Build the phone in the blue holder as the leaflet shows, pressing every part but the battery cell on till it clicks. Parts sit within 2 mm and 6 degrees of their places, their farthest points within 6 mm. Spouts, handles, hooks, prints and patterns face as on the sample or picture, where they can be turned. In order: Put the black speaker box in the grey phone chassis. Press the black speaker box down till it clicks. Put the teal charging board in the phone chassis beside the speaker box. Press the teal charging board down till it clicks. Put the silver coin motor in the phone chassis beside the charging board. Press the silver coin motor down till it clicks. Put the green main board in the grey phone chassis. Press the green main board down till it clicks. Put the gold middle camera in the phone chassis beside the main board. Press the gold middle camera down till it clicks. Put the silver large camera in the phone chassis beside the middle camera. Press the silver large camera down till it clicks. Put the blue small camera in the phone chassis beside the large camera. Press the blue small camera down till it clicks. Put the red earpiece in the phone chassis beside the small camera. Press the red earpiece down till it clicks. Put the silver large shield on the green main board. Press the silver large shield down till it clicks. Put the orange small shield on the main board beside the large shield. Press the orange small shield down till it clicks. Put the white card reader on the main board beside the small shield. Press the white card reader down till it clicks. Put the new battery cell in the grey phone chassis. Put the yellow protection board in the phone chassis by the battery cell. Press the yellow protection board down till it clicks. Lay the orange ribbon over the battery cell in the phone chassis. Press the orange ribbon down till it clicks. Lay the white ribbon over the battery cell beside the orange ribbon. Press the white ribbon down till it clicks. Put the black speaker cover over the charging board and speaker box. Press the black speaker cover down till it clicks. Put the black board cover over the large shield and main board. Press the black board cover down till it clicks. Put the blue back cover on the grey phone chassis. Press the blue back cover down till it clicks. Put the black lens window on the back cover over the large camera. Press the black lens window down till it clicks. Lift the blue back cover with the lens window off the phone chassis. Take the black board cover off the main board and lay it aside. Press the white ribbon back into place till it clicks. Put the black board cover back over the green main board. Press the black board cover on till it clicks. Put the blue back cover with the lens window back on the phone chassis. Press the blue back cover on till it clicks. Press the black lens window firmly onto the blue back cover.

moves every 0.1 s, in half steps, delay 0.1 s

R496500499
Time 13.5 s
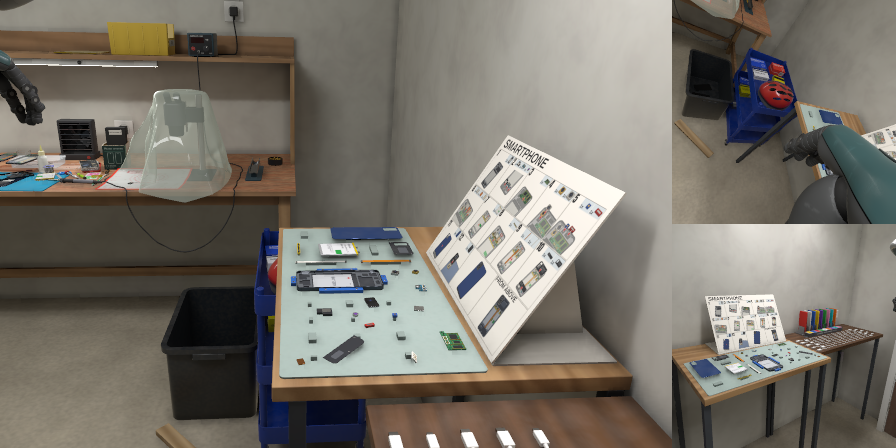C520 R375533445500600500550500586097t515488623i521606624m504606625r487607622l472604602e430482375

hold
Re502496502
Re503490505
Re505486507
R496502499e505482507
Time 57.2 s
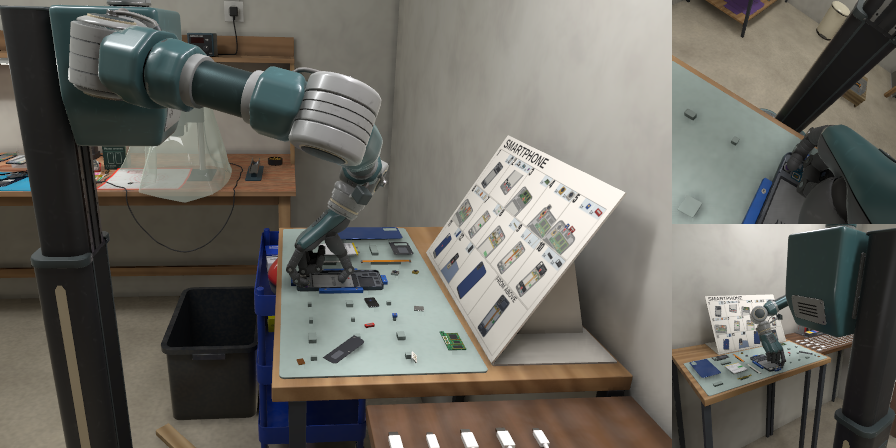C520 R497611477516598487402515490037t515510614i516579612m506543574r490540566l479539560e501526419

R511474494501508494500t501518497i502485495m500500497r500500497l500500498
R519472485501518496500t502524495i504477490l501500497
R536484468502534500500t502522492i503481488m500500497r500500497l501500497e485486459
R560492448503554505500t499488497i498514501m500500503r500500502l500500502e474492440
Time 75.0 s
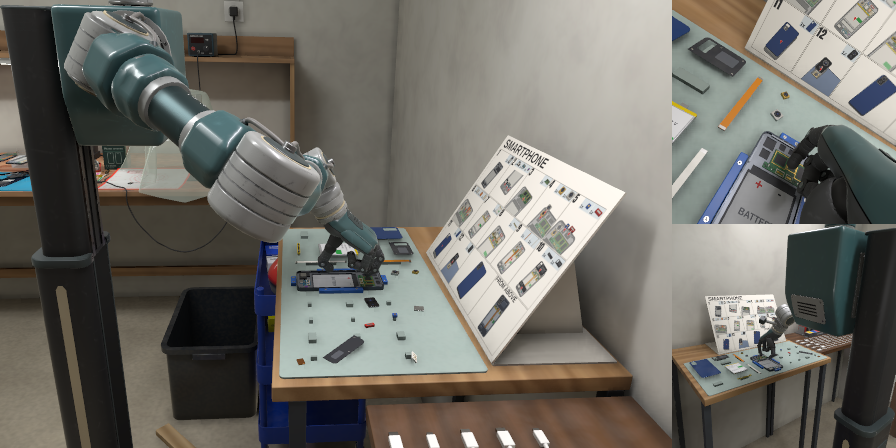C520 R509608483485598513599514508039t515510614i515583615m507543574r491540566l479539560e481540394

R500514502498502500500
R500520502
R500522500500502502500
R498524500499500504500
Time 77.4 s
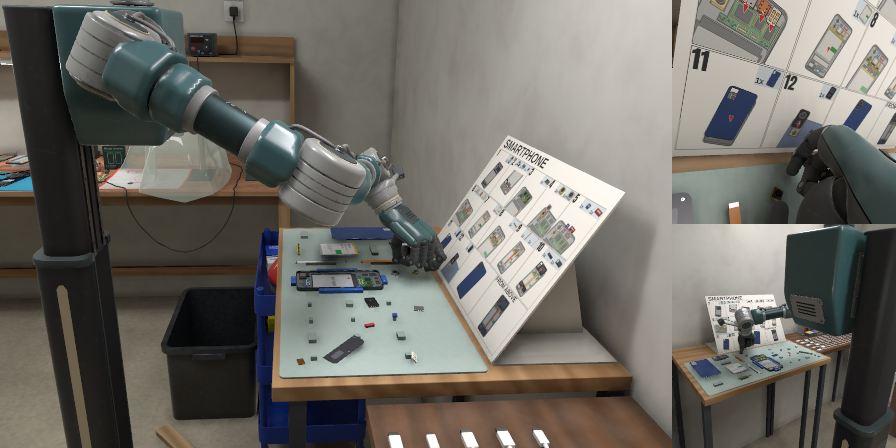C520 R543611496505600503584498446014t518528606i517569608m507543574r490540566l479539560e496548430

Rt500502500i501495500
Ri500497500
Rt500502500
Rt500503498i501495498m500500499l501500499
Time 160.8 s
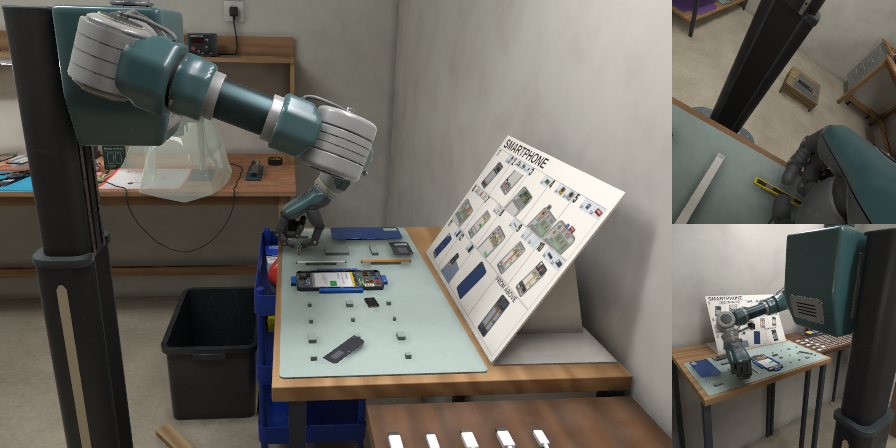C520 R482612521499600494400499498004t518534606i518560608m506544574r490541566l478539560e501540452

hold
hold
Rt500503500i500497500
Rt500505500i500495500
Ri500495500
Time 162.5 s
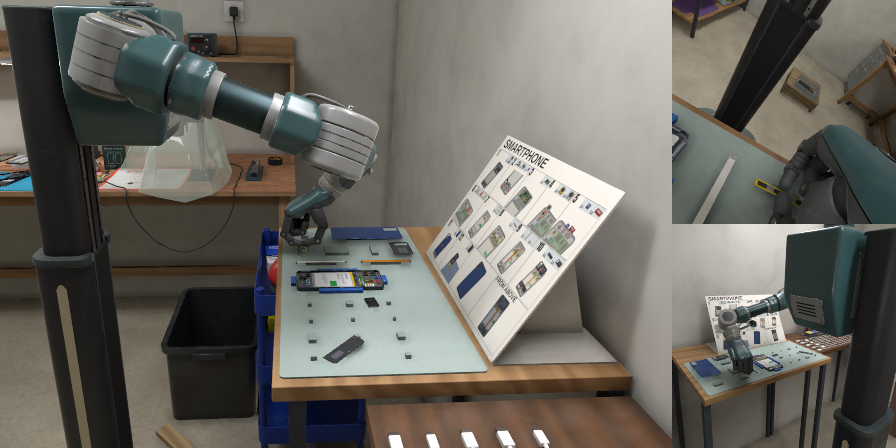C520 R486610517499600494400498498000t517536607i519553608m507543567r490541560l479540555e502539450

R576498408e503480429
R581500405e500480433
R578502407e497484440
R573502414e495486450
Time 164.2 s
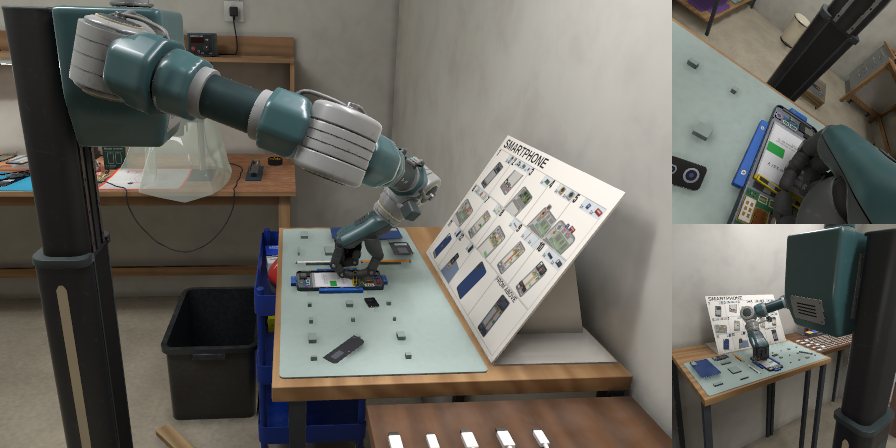C520 R512613486499600498400499500000t518537606i519554608m507544567r490541559l478540554e501534426

hold
R498500502t500502499
Rt500501500i500499500
Rt500499500i500501500
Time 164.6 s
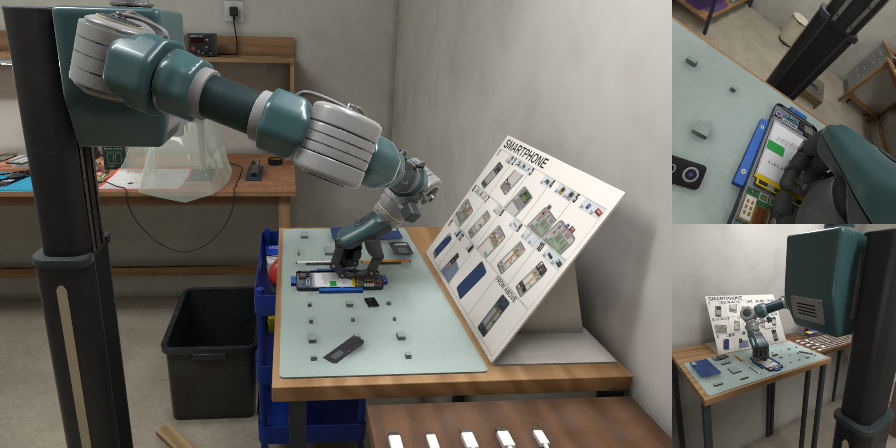C520 R512613486498600499400498501000t518537606i519554608m507544567r490541559l478540554e501535426

Rt500499500i500502500
Rt500498500i500503500
hold
Rt500500499
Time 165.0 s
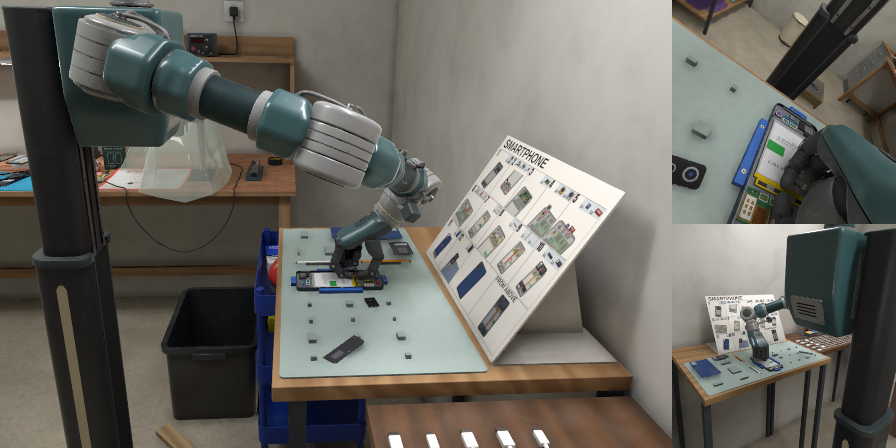C520 R512613486498600499400498501000t518535606i519556608m507544567r490541559l478540554e501535426

Rt500501500i499502500
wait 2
R498482502t500495500i499507500m500500502r500500501l500500501
R500468502t500489500i499512500m500499503r500499503l500500502
R508468501497500493500t499485501i498516500m500499505r500498503
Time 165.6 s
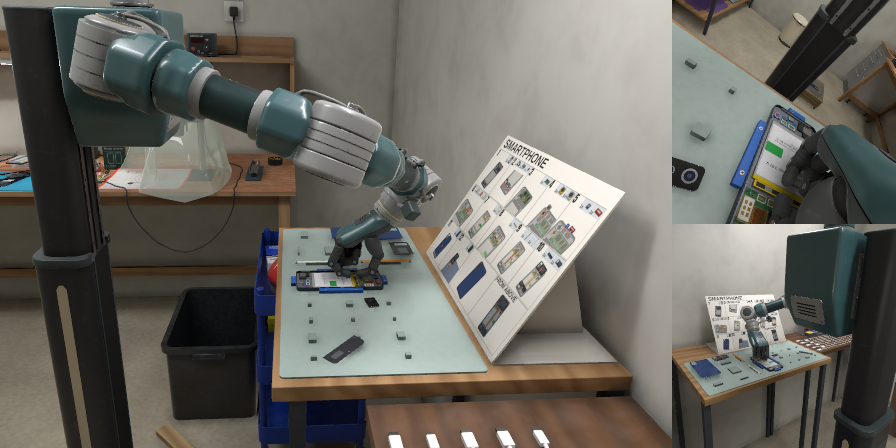C520 R512611486498600499400498501005t518533606i518561608m507544568r490541560l478540554e501534426

R516482501492500488500t498483504i498517502m500500505r500498503l500500502
R528492501485500483500t497485507i498515507r500500502
R534498502483500483500t497490507m500500502r500500502l500500502
R530500501484500485500r500500502
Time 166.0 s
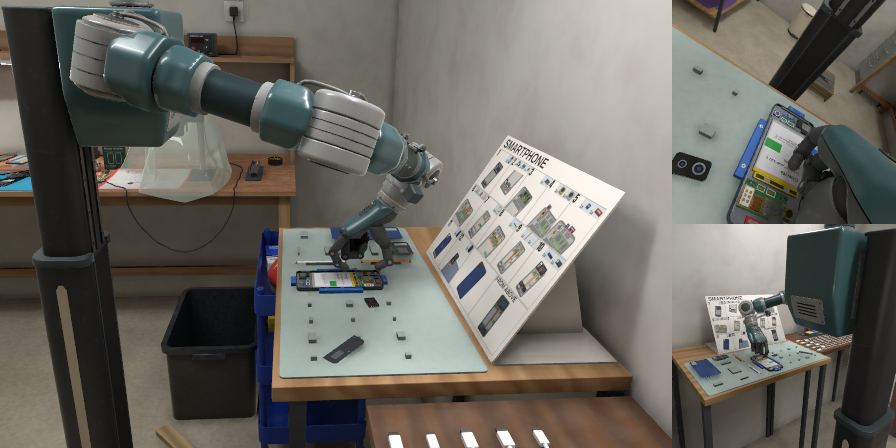C520 R516607485507599492400507501034t516514611i515582613m507544573r490540563l478540557e502531427

R522500500490500488500r500500502l500500502
R512498500494500491500t500499500m500500501r500501502l501499502e504488511
hold
hold
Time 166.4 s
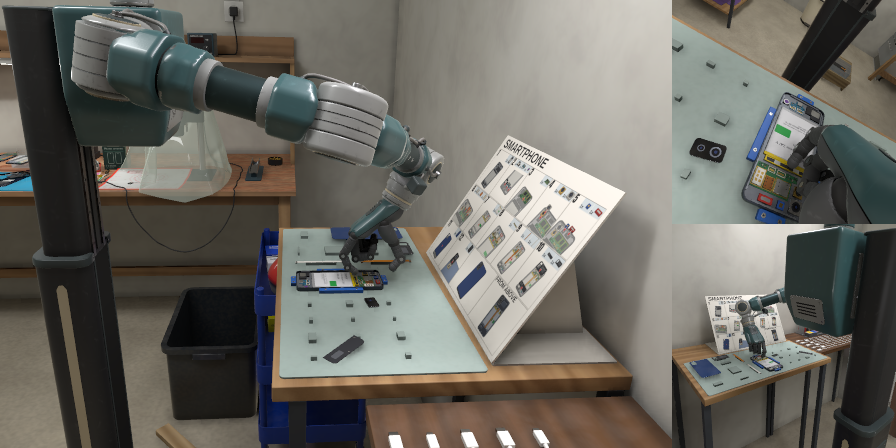C520 R521607485514598485401515500039t514510614i515584615m507543574r490540566l479540559e503529430

Rt501500500
hold
R498502502
R496508501
R496516501500502500500
R496520501
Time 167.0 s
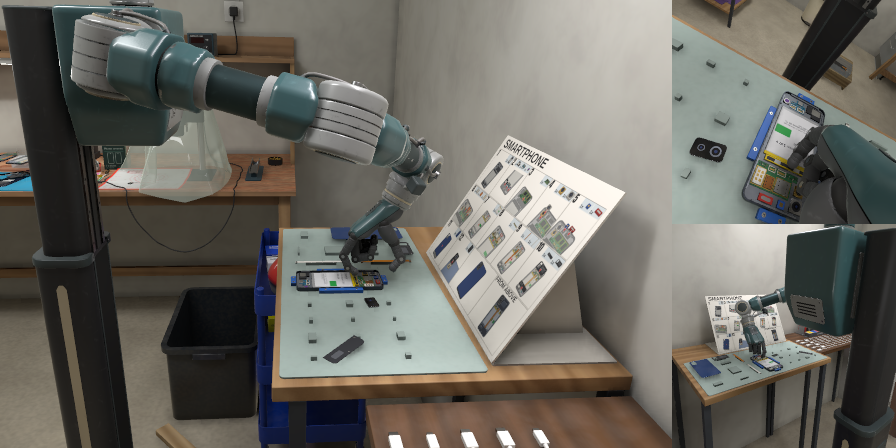C520 R521608485514598485401515500039t515510614i515584615m507544574r490540566l479539559e503529431

R498522502500500498500
R498526502501498494500
R500526502i499501502
R502524500499500494500i498503504
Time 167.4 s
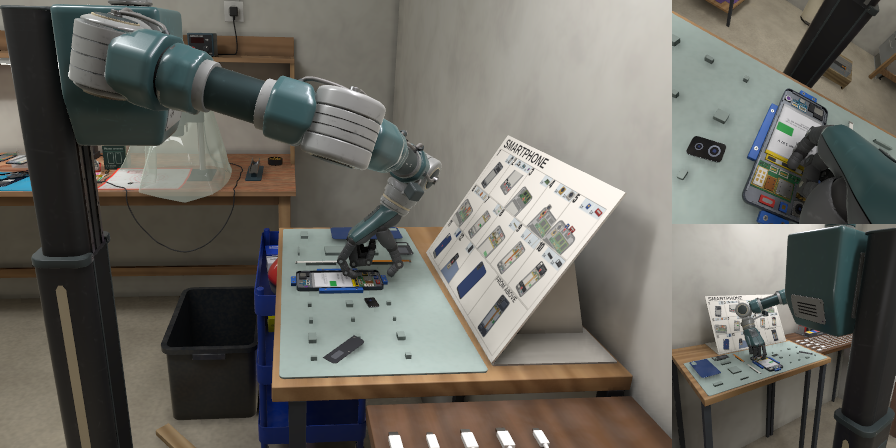C520 R520610485515598486401515500038t515510614i516581612m507544575r490540566l479539559e503530431

Ri498504505
R504522501i498505506
Ri498506506
R504518501t500503496i499499498
R504498501t501508492i500493496
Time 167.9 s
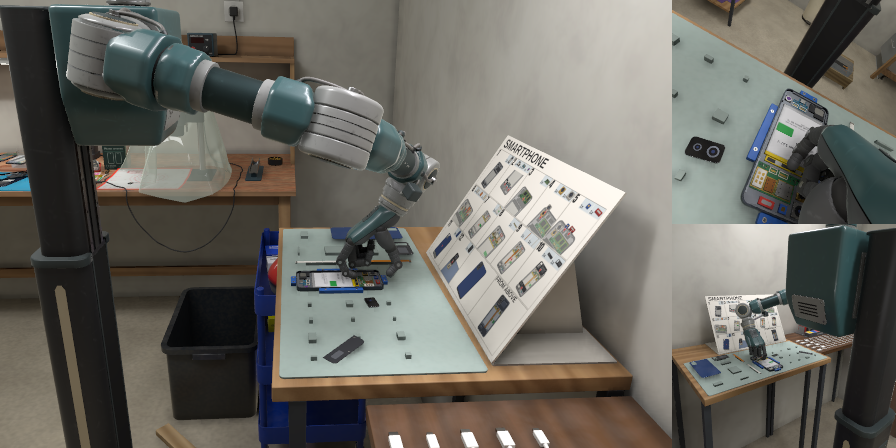C520 R520611485515598485401515500037t515510614i516580612m507544575r490540566l479539559e503531432

R506476501501504494500t502512493i501489496
R507466507501512496500t501510496i501490498e504476491
R508474514502524500500t501511499i501491500
R518490526503544505500t501508500i501493500
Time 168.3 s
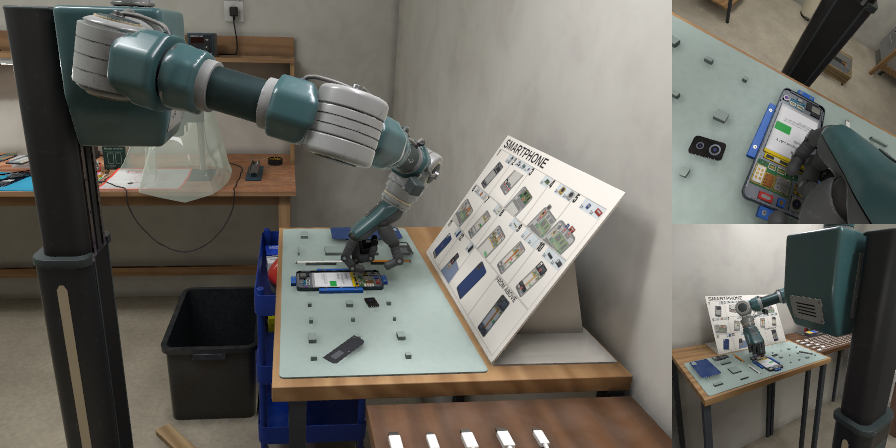C520 R522607486516598485401516503021t517521607i517570608m507544575r490540566l479539559e503528430

R530496536505564507500t501506500
R537500539507576507500t501504500i501495500
R537500541507578505500t499500500i500497499e494518499
R537500539509578504500t500504497i502490496m500500498r500500498l500500498e495514493
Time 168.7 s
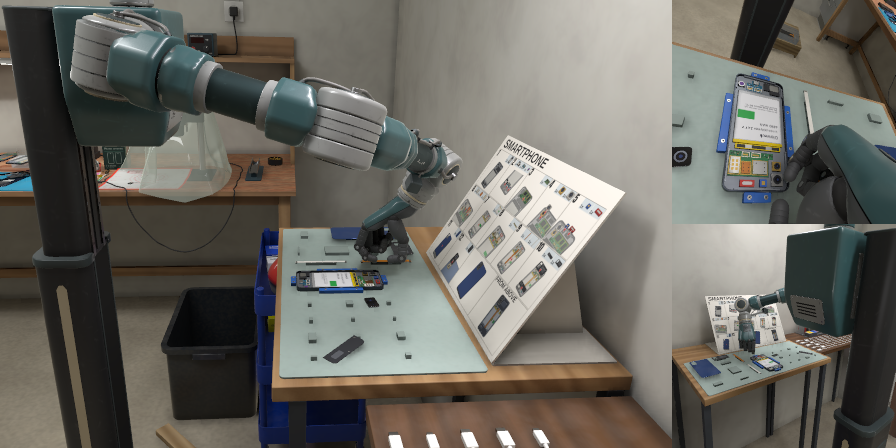C520 R527606492505599484410512542009t518530607i518563608m507544575r490540566l479539559e503531431

R537500541510578502500t500500499i500499500m499500500r499500500l500499500e494510487
R537500539510580502500t500502499i500499500l500500501e492510478
R536500539510580500500t501509497i501494497m500500498r500500499l500500499e491512474
R534510539511578498500t500501501i499502501m501500500r501500500l500500501e491512474
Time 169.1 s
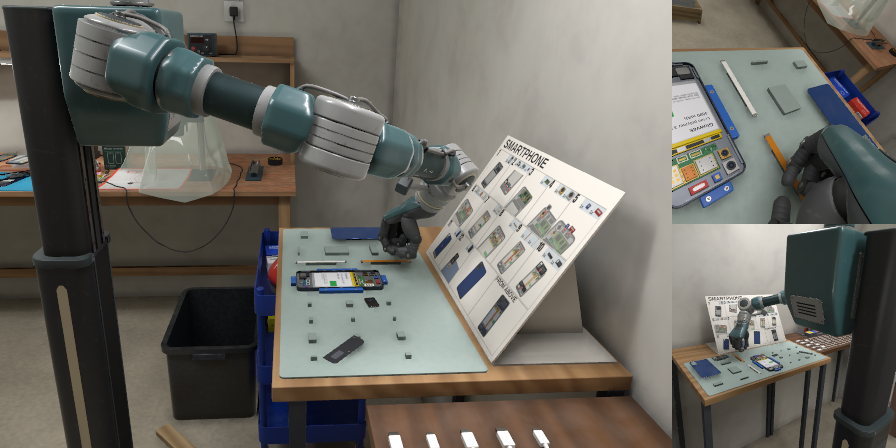C520 R534606500495599490446506584005t517532605i519559607m506544574r490540566l479539559e502533429

R532518536511572496500t500500502m500500501
R523520529509556496500r500500501l500500501
R515518519507538497500
R504512511502518498500
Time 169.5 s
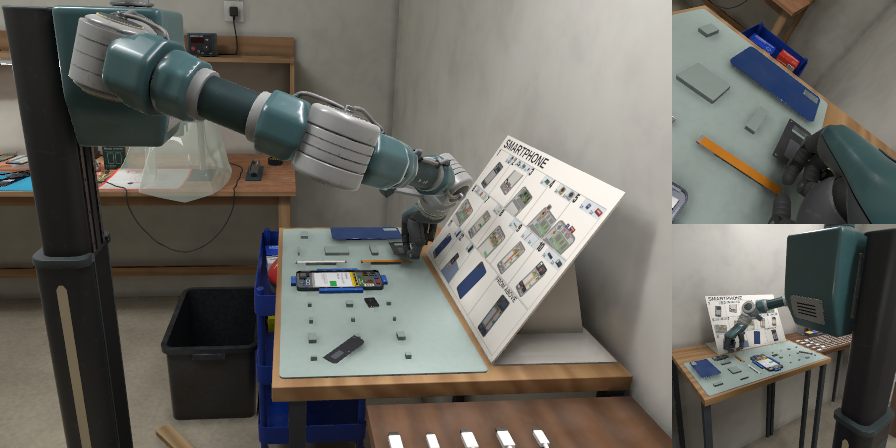C520 R541609507494600499492500600003t518534606i518560608m506544574r491540566l479539560e500535424

R499504506500506498500
R497498504
hold
hold
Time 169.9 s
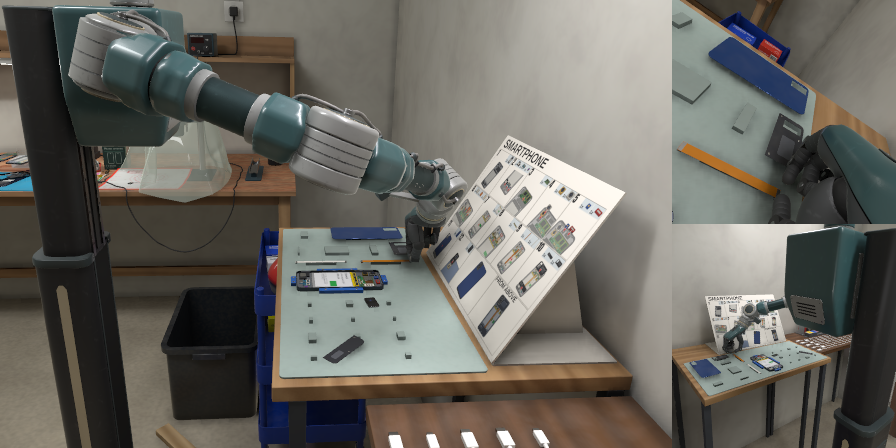C520 R542611508495600501500499600004t518534607i518560608m506544575r490540566l478539560e500536424

R498504502
R498510502
R496512501
R498508502
R498504502
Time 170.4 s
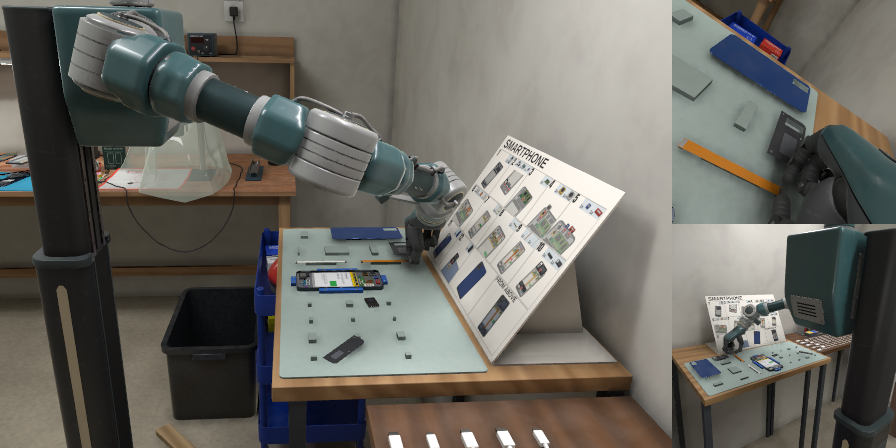C520 R542612508495600501500499600004t518534607i518560608m506544575r490540566l478539560e499537424

R498502502
hold
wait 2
Rt500506500i501495500
hold
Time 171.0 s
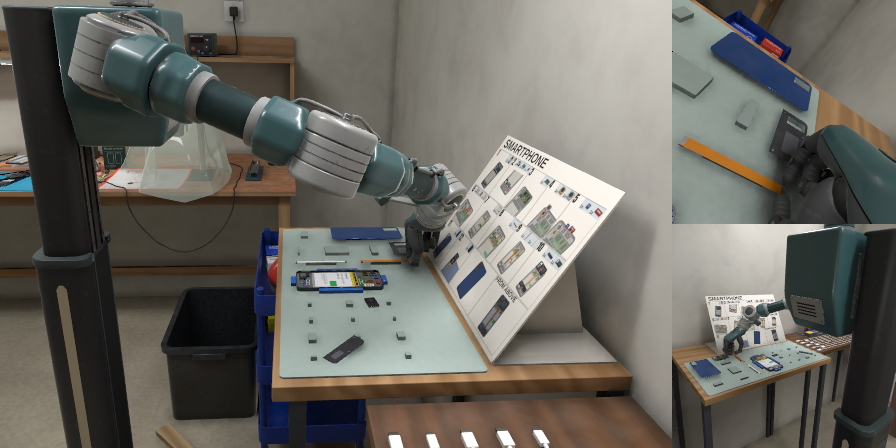C520 R542613508495600501500499600004t518534607i518560608m506544575r490540566l478539560e499538424

Ri501495500
Rt500499500
Rt500499498i500497498m500500499r500500499l501500499
Rt500500497m500500497r500500497l501500497
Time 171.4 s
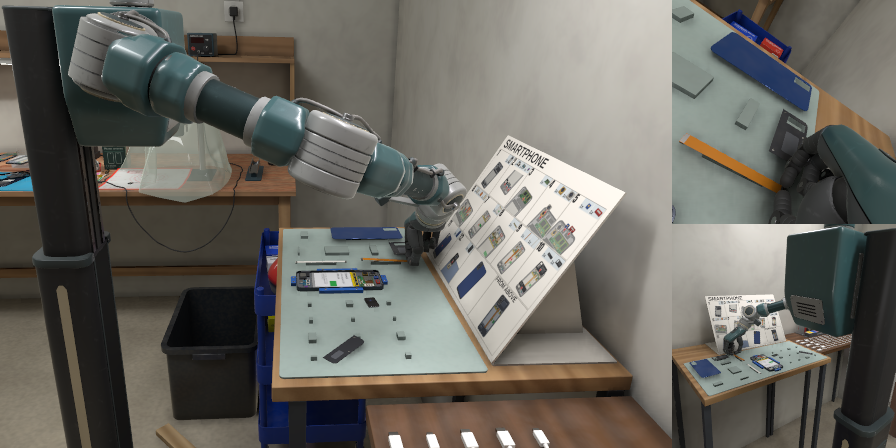C520 R542613508495600501500499600000t517538608i519557609m506544575r490540566l478539560e499538424

R498496502t500503498i500497498
R498488502m500500497r500500497
R491480494m500500497r500500497l500501498
R477474483m500500497
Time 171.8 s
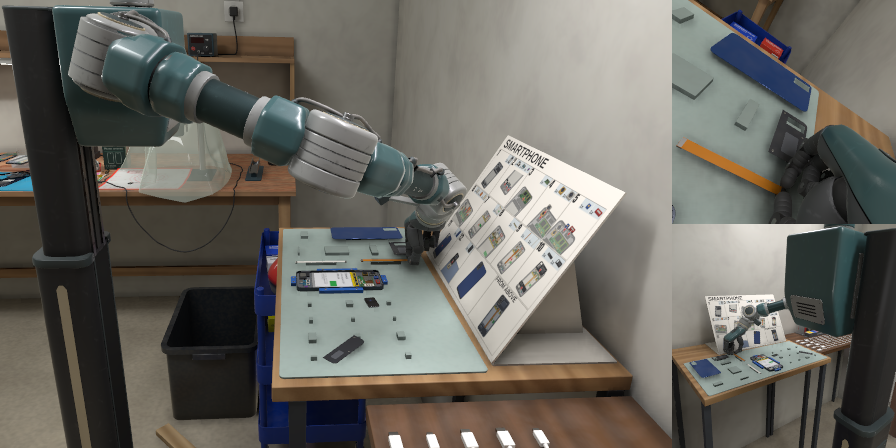C520 R542612508495600501500499600000t517536606i519556608m506544572r490540563l479539557e499537424

R454478461m500500497r500501498l500501498e487476441
R428488436e475472416
R409498420
R402502415
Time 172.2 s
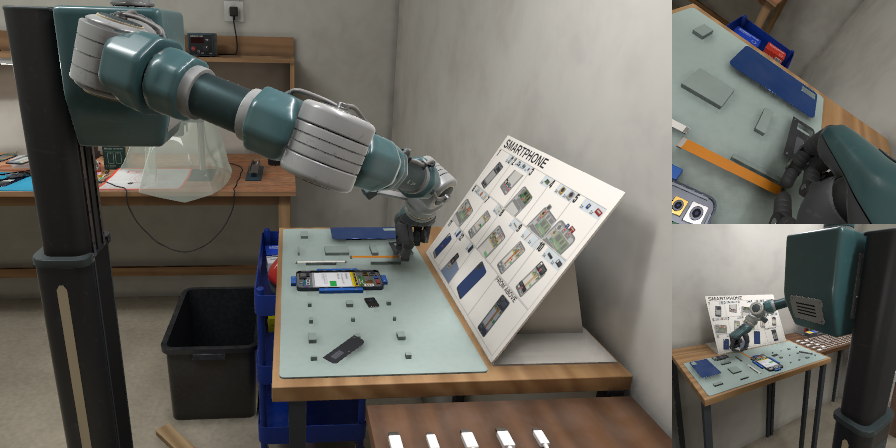C520 R534609501495600501500499600000t517537607i519556608m506544568r490541561l479540555e497532413

R414508427
R438516448
R464516473
R483510491
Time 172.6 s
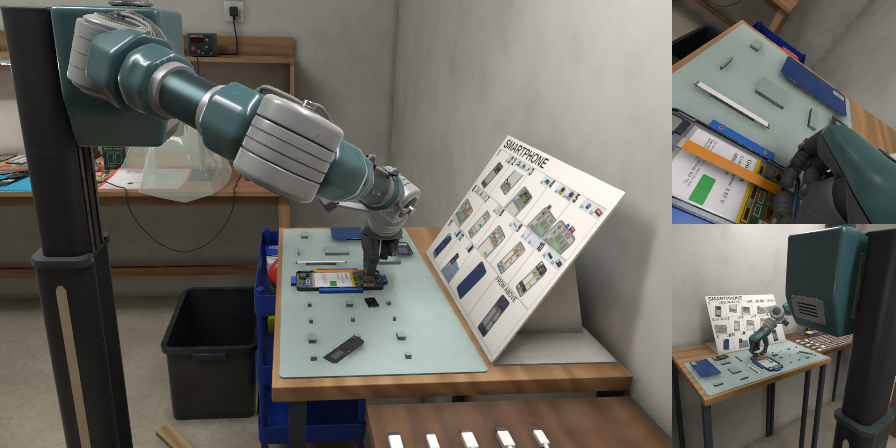C520 R517610486495600502500498600000t517537607i519556608m506544568r490541560l479540555e487530396

hold
hold
hold
R497502504500502498500
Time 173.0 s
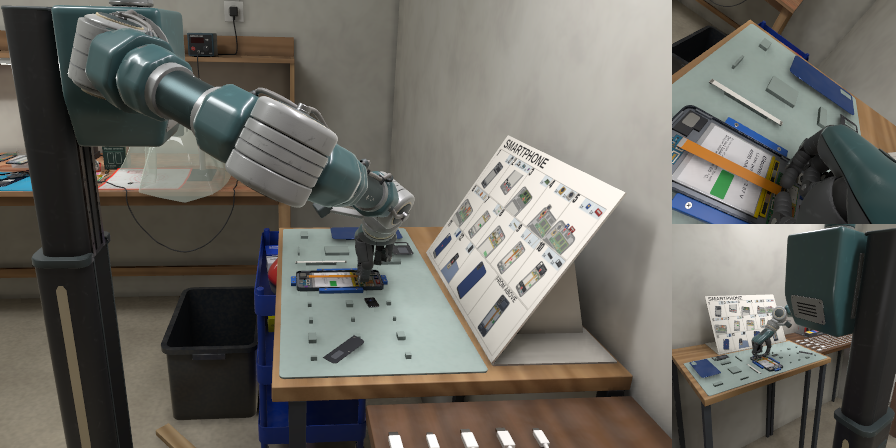C520 R516611484495600501500499600000t517537607i519556608m506544568r490541560l479540555e486531394

R497504506501504496500
R497504506
R497502504
R500504502
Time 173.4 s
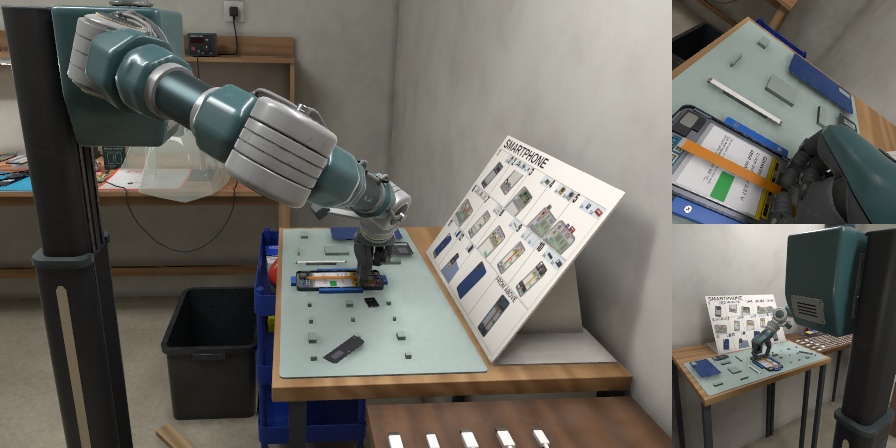C520 R516612485497600502502498600000t517537607i519556608m506544568r490541560l479540555e486531394

R498506502
hold
hold
hold
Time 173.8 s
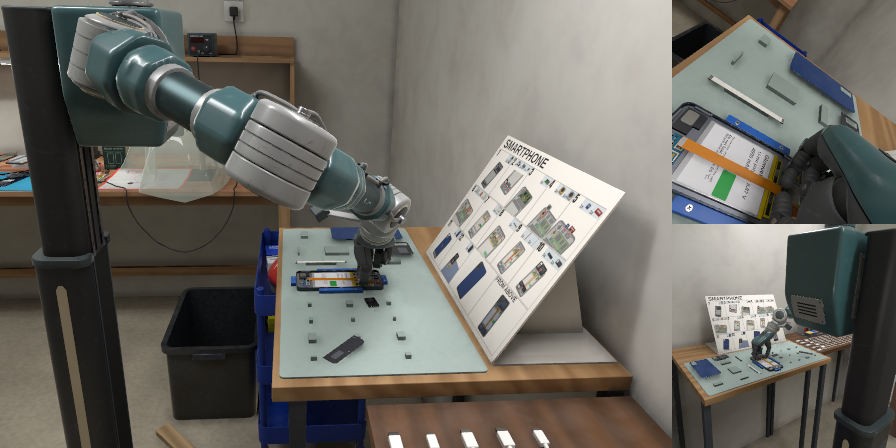C520 R516613485496600502502498600000t517537607i519556608m506544568r490541560l479540555e486531394

Rt500501499i500498499
R500498502t501500500i500499500
Rt500499500i500501500
Rt500498500i500502500
Rt500497500i500503500
Rt500498500i500504500m500500502r500500502l500500502
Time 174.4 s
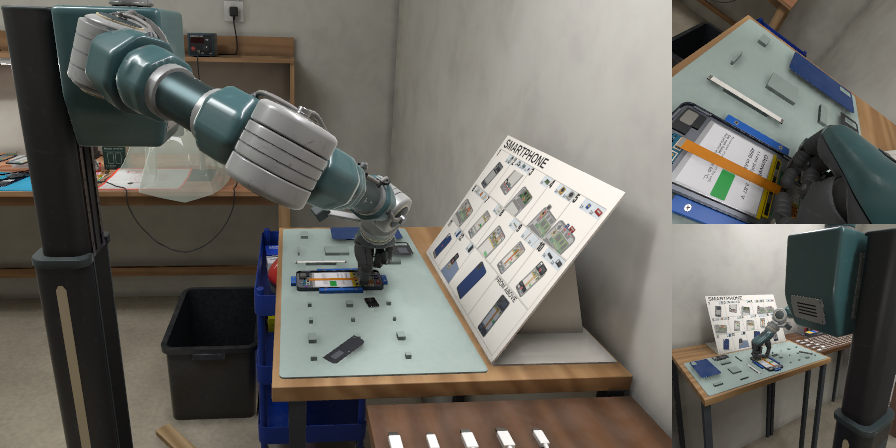C520 R516613485497600502502498600000t518536607i519556608m506544568r490541560l479540555e486531394

Rm500499503r500499503
Rm500500505
Rm500500504r500500502l500500502
Rm500501503r500500502
